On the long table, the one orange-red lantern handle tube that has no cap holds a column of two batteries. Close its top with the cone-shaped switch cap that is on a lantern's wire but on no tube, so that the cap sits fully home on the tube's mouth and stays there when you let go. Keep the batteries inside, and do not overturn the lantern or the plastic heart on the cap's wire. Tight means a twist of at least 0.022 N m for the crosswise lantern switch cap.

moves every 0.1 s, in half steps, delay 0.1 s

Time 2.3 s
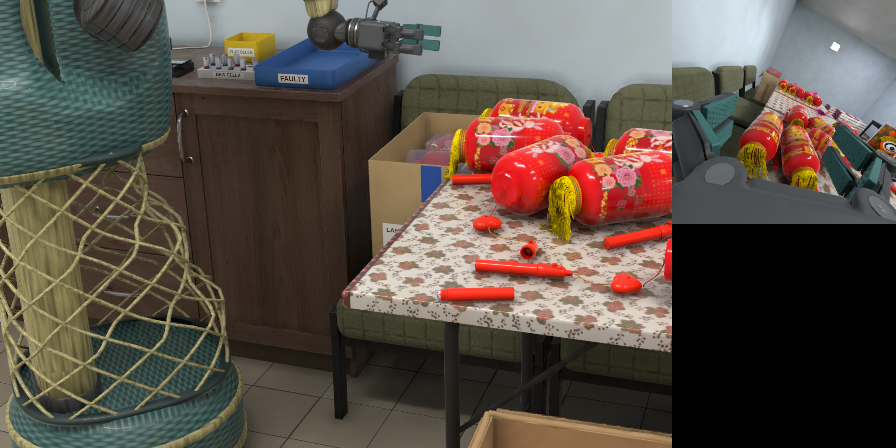C522 R545619787592506462463485408112e469498813

hold
R499500498
R499500494502502499500
R499500484504506500500
R500502474504508500497
R498504462506510499500
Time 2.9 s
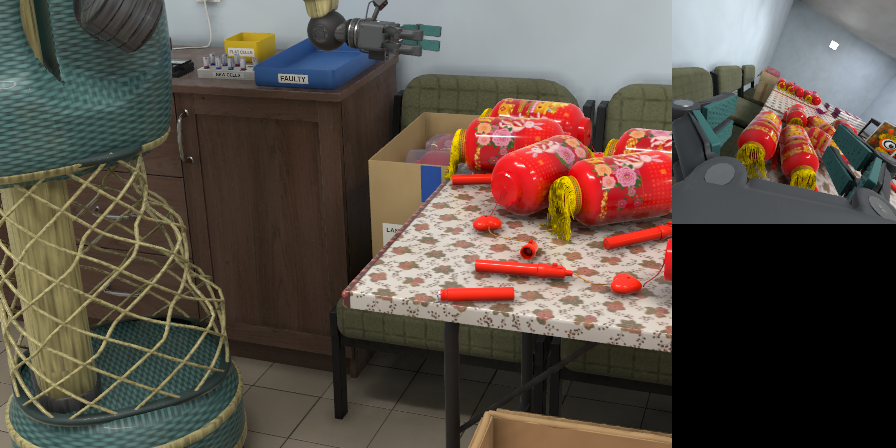C522 R545619785592507460461486409112e469498812

R497504453509514499497
R496504444512518500500e517494455
R497504434515520498496e522492444
R497506422517522497500e522494440
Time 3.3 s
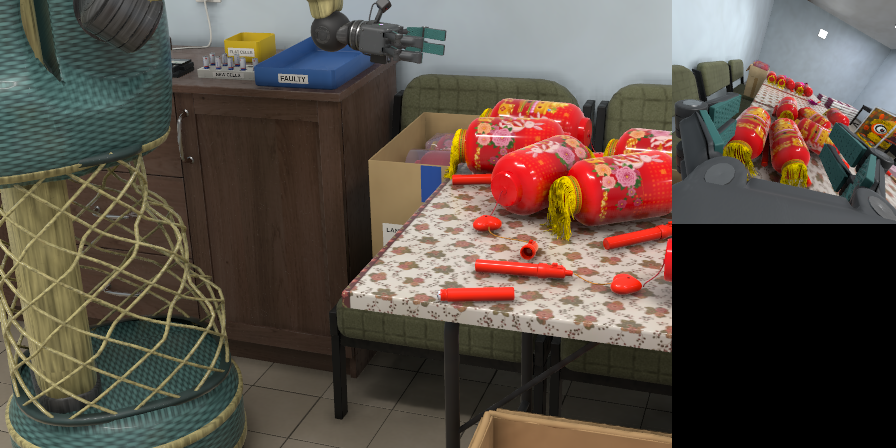C522 R545620775587509452452492413106e473497805

R496508413518526498496e520494434
R496508409520528497500e519492427
R495506404518528496497e517492421
R494510405520528497500e514494416
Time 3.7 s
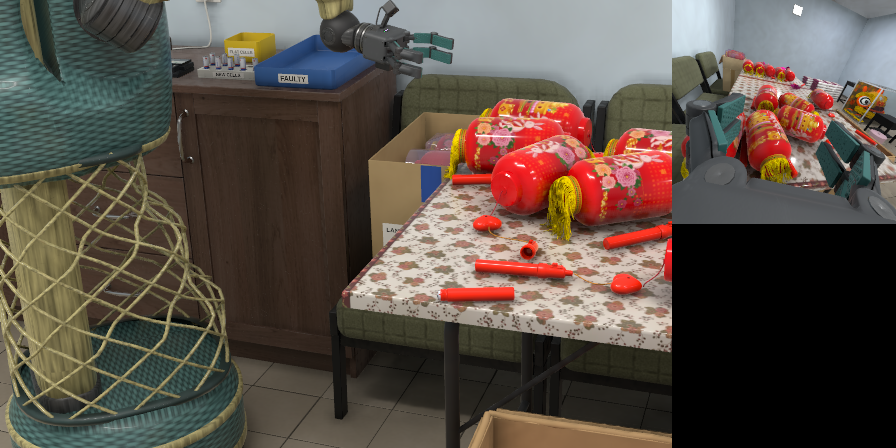C522 R544622756577515438437505423099e477495790

R494510405521530496496e510494414
R494508405520530495500e507494416
R496510409520528495496e503494416
R496510409520528495500e498496412
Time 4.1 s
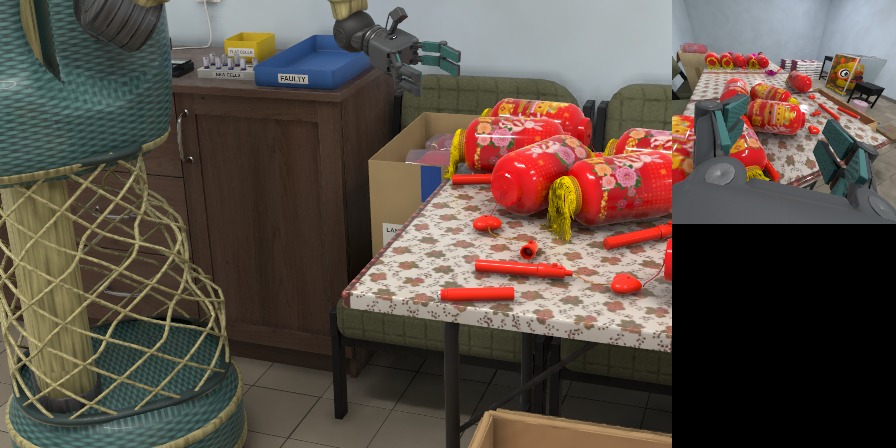C522 R543624735562524426422518440092e480494772

R494510410520528495495e495496412
R494510410521528492500e492498411
R493510413521528492496e490500415
R496510413521528492500e485502415
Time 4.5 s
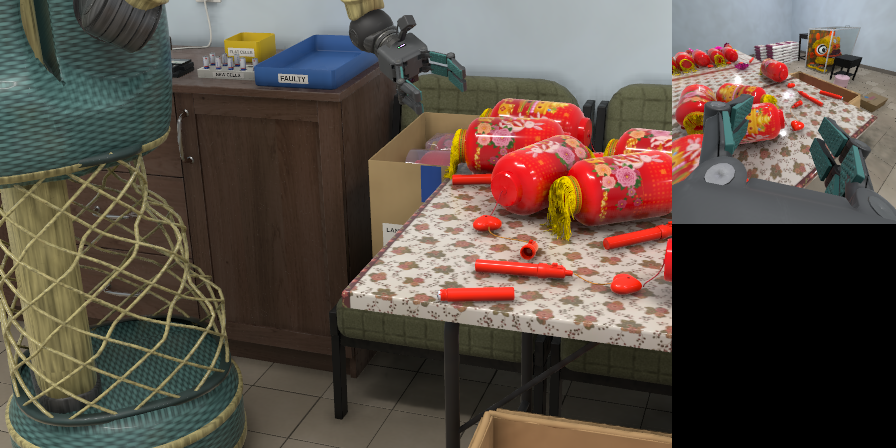C522 R542627715547534418413530462084e479493752

R495512412521528492495e483504414
R495512416521526492500e479506417
R495512416521526492496e478506418
R494512417520526490500e477508420
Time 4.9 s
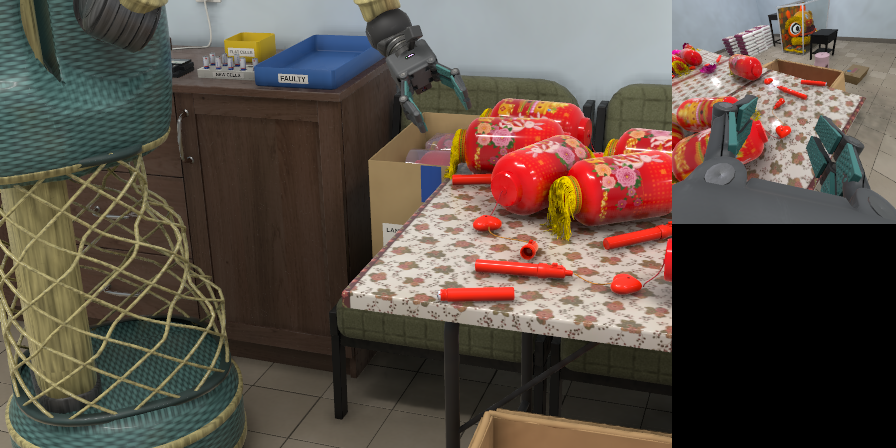C522 R541630695532545417409540487075e476494733

R495512419520526490495e476512423
R496512420520528487500e475514424
R495514423520526487495e480512440
R496516425520526487500e494506478
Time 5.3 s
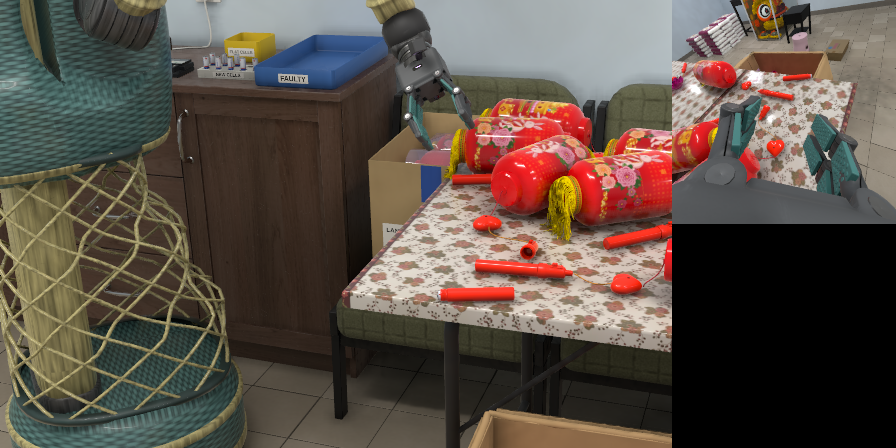C522 R540633677519556419413547513067e470496715

R497514427518526487495e506500510
R497514429518526487500e513502520
R498514431518526484495e509504506
R498516431518526484500e506510491
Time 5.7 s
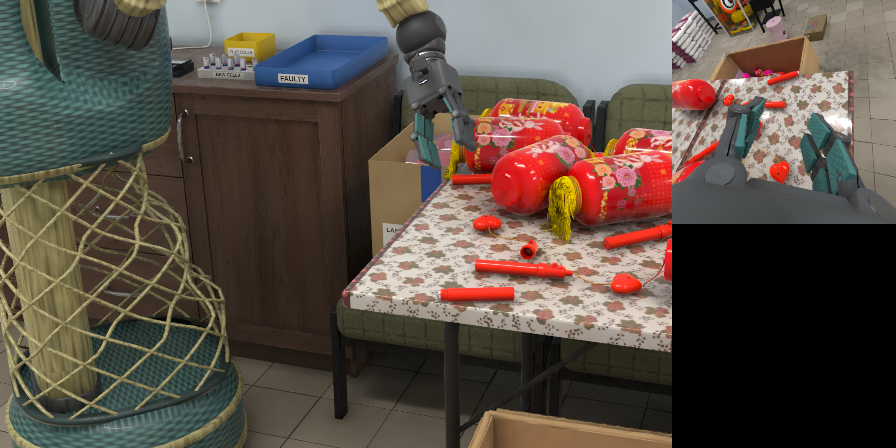C522 R539637660509567426423551537057e471497714

R499516433518524484497e505512481
R499516437517524482500e505514481
R498516440515524482500e504516479
R498518443515524482500e496518463
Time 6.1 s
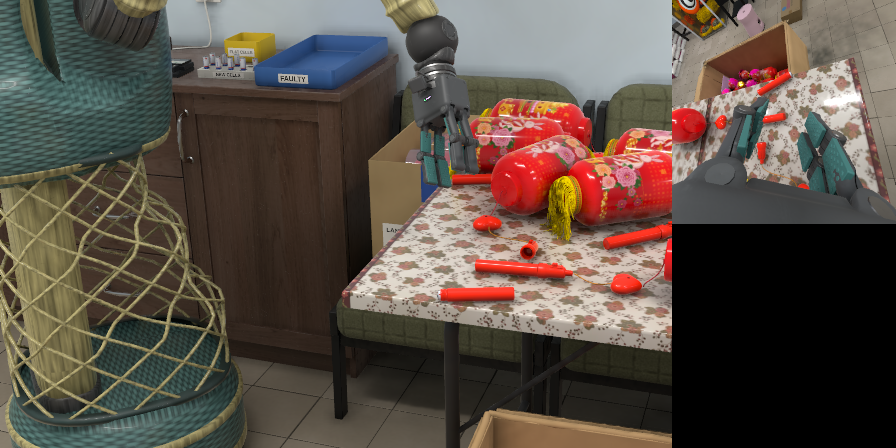C522 R539641645504576435439554558050e472500711

R499518444515524479500e499518468
R498520447514524477500e499518472
R500518453512524478500e490520461
R499518456512524478500
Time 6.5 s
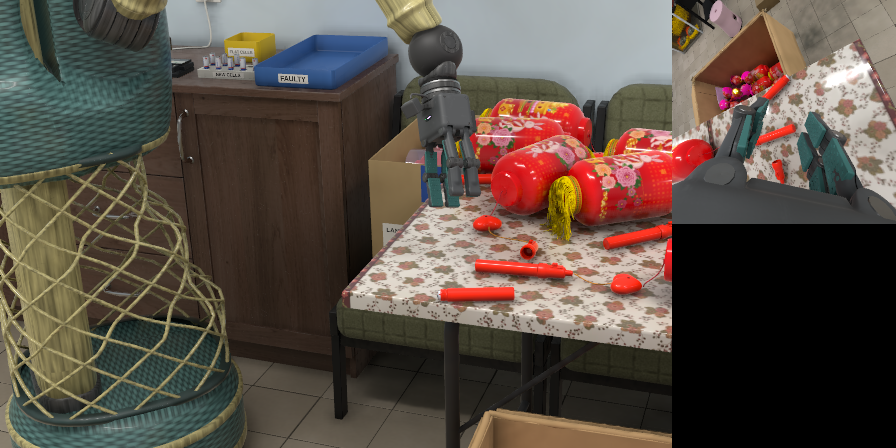C522 R539646632505582443460554574050e472504703

R498518459511524477500e495518468
R500522462509524476500e514516492
R502522468507522477500e520516502
R500518474507520477500
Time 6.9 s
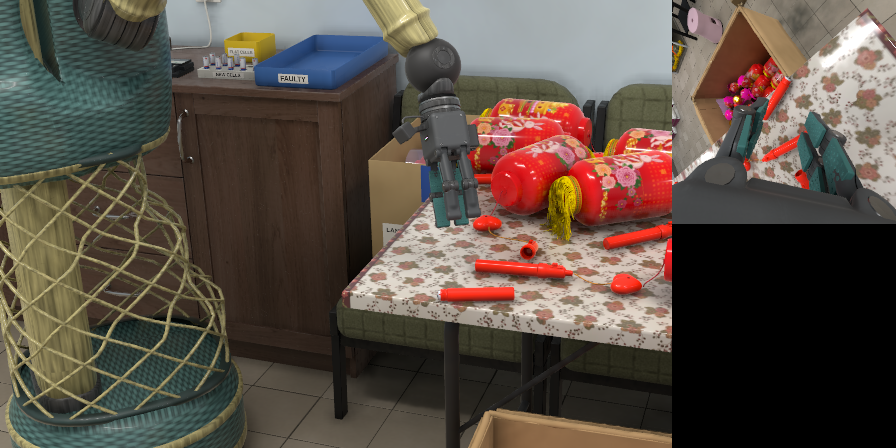C522 R539651623509586449484551584050e471509696

R500514481504518476500
R499512487502516480500
R500512493502512485500
R499510494502510487500
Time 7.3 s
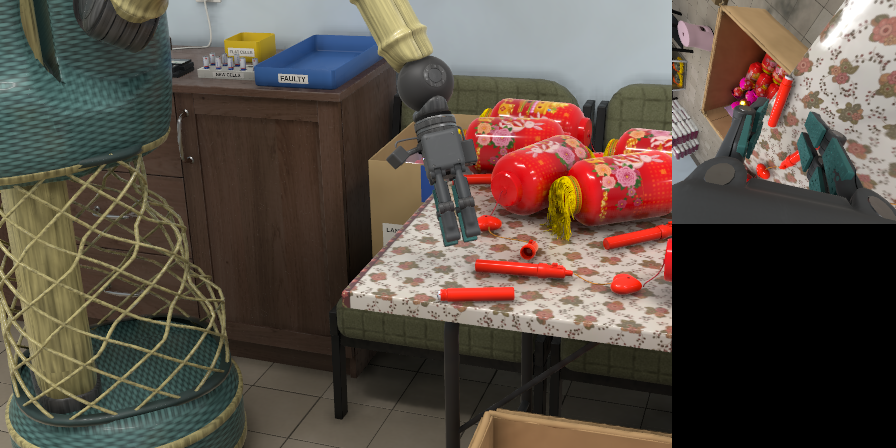C522 R540656617517586451505549587050e475511699

R497510495499506491500
R499512498500504496500
R500510500
R499506498
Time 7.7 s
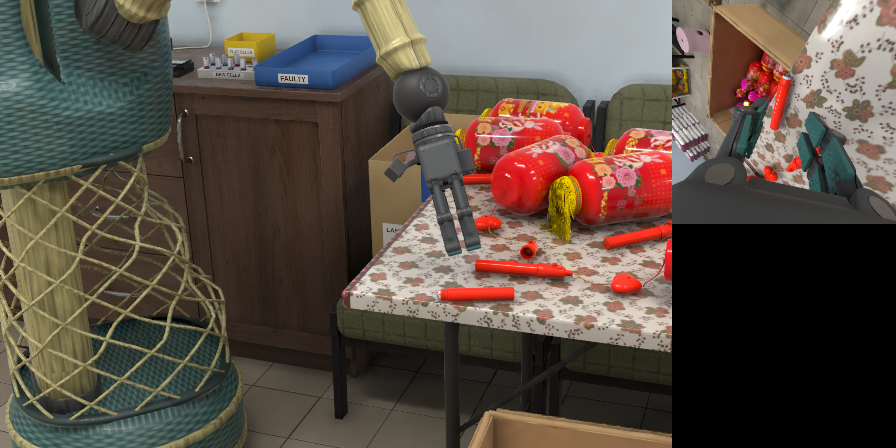C522 R540659616520585451513547587050e480513702

hold
hold
R501502502
hold
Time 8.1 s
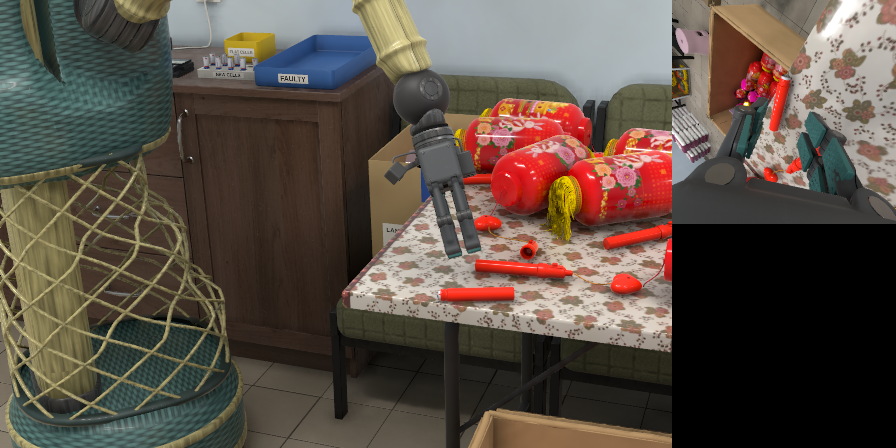C522 R540659616520585451513547587050e480515701

hold
R499502498
hold
R499502498
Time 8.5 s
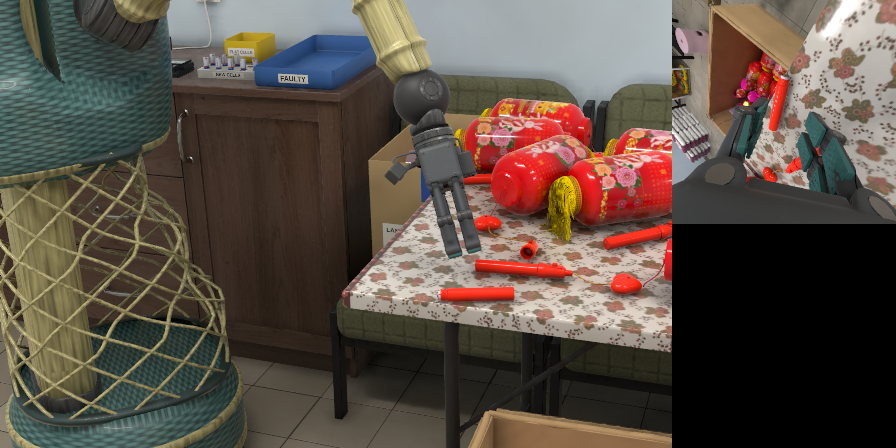C522 R540659616520585451513547587050e480516700

hold
R498498501
hold
hold
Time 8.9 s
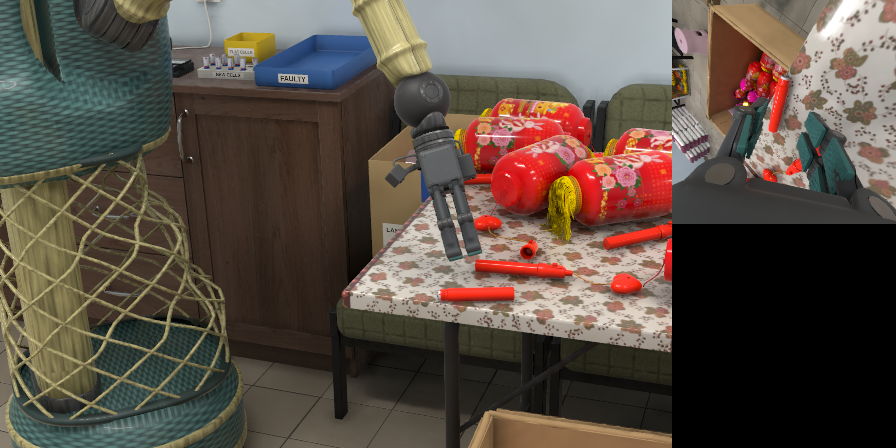C522 R540660615520585451513547587050e480516700

R498496501501500502500
R500496496504500502500
R499496487508500502500
R498500482514500503496
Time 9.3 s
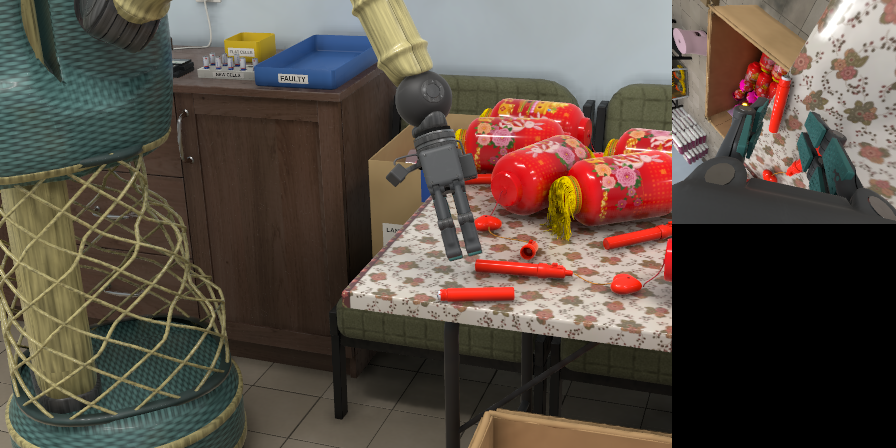C522 R540660615519586452513546588050e477515696

R500508477519500507500
R501512471522500510497e421554391
R503516470528500511500e440562410
R503518475531500512500e461566428
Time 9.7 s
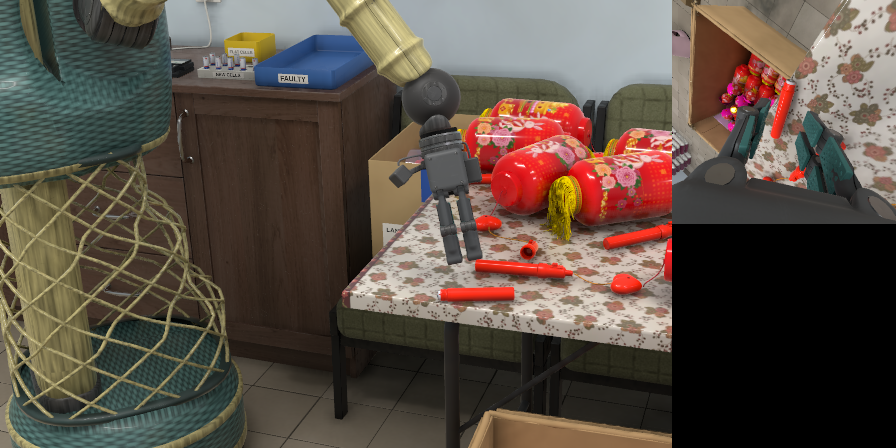C522 R540661610514592464511535593044e459522673

R502516480531500512500e483566445
R499514487528500511500e501566460
R498512497527500509500e509566469
R493508504521500508497e517568473
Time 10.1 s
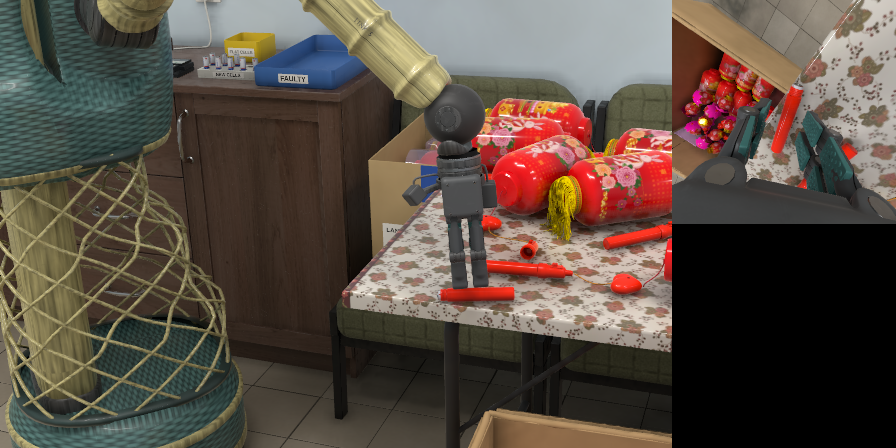C522 R542667604505599488508512599044e454534661

R494504509513500506500e520568479
R494502513507500503500e522570479
R494496518e525572480
R496488521e528582476
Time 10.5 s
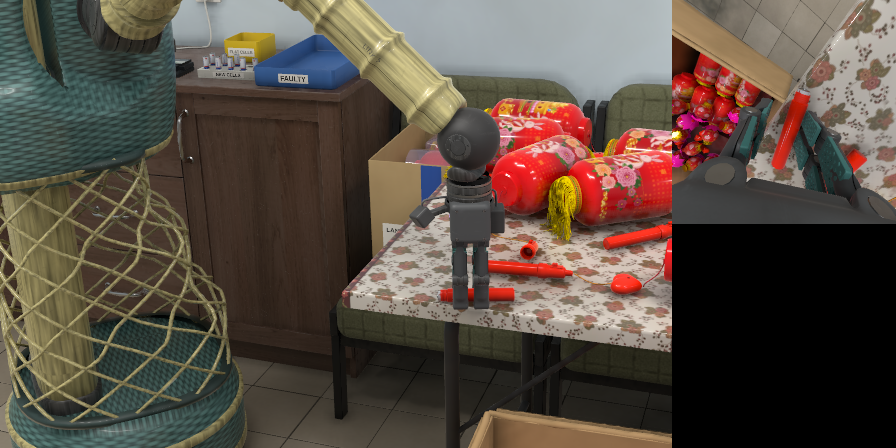C522 R541673601500600501509499600041e455535661

R501484525
hold
hold
hold
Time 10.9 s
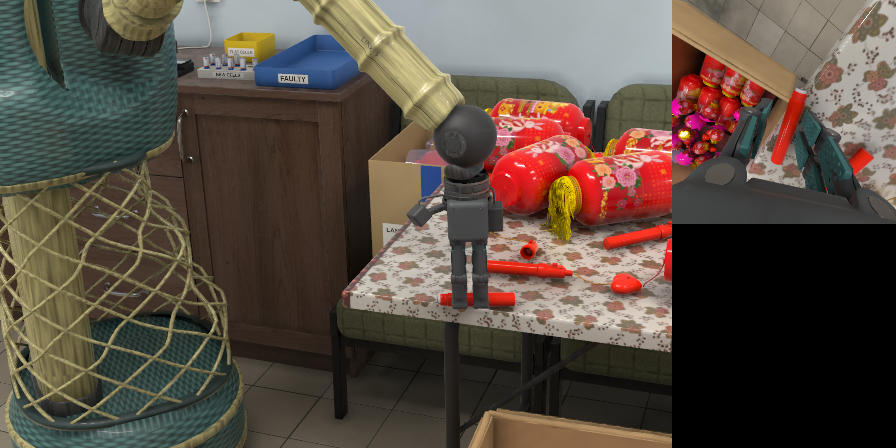C522 R541670597502600498511501599041e454529665

R473512521504500502500
R474516518504500502500
hold
hold
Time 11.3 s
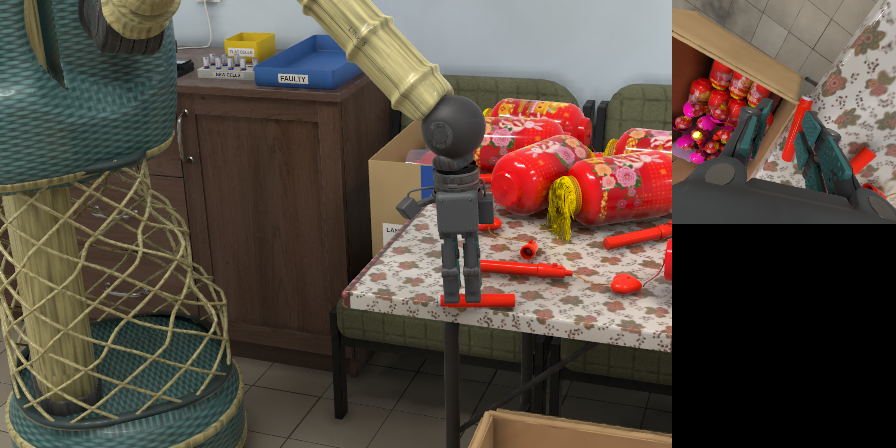C522 R538666594504600497514502599041e452528664

R501528539
hold
R502512527
R507502524e536606464
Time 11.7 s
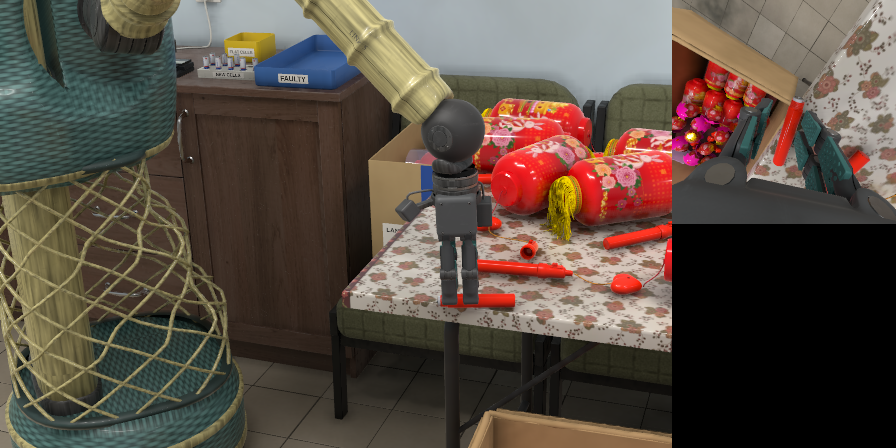C522 R537668597502600498513502599041e453529664

R509488523502496503500e543594474
R510480524502494503500e549590477
R515484533504494502500e554590481
R519502542505492504500e560600480
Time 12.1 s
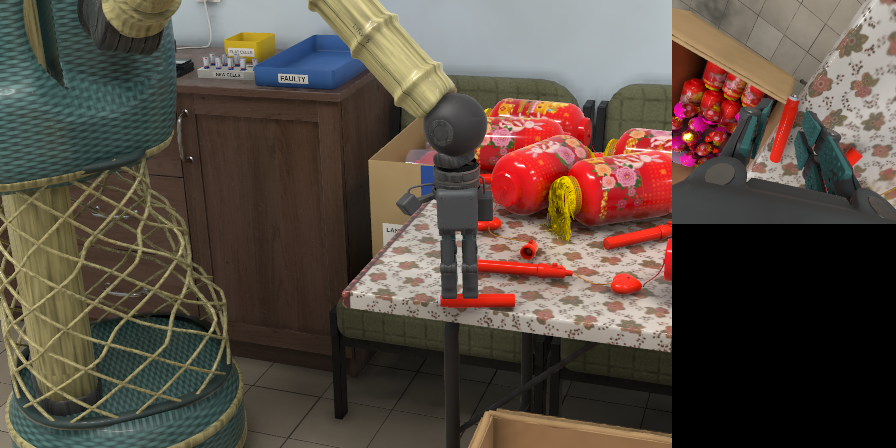C522 R538665598501600499512501599041e456527668

R518526541503492505500e560614472
R514542531
R512544519501498502500
R511536510
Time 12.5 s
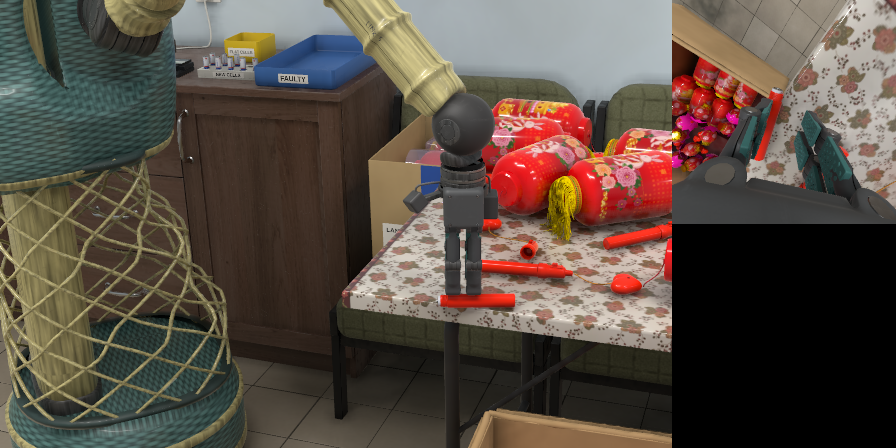C522 R539669604498600501509499600041e463528672

R510542508
R509546506
hold
hold
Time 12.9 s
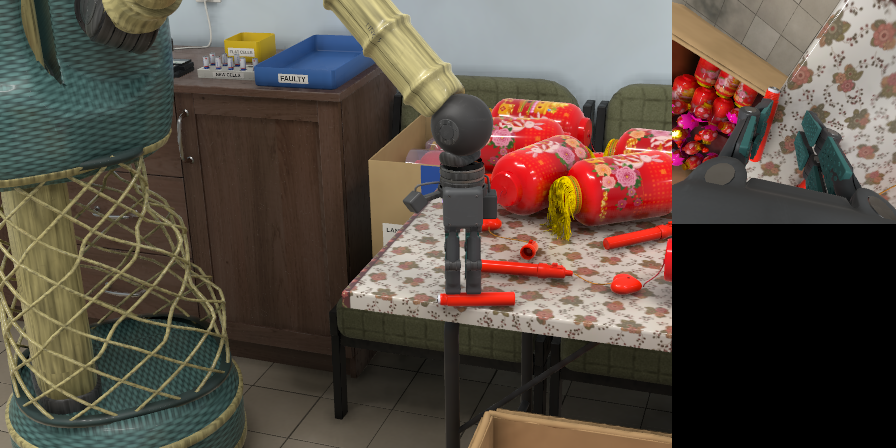C522 R540669607499600499508501600041e466534670

R510546482
R509546480
R507542493507498500500
hold
